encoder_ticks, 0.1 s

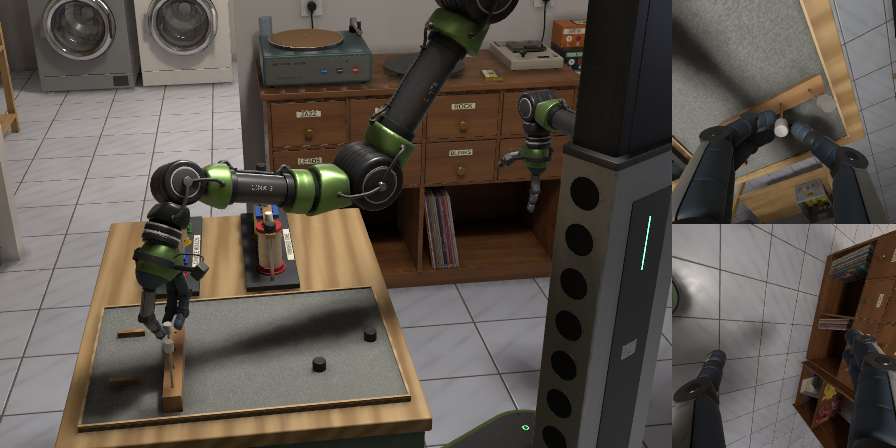R joints 15 -19 111 0 -102 0, 384 -303 820, 50 -13 -86, 83 -22 51, 126, tips 0 -75 146, 12 74 147, -12 74 147. L joints 78 28 77 -25 -74 -140, 166 821 949, 0 0 -100, -46 89 0, 17, tips 0 17 146, 12 -17 146, -12 -17 146. Torso joints 694. Base. Camera -963 1337 1717, 71 -55 -44, -62 -79 -1
2222,1837,3316,2047,889,2044,126,0,-75,146,12,74,147,-12,74,147,2932,2365,2925,1761,1211,455,17,0,17,146,12,-17,146,-12,-17,146,694,0,0,2048

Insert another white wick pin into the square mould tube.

2222,1837,3316,2046,889,2044,126,0,-75,146,12,74,147,-12,74,147,2932,2365,2926,1761,1210,455,8,0,12,146,12,-12,146,-12,-12,146,694,0,0,2048
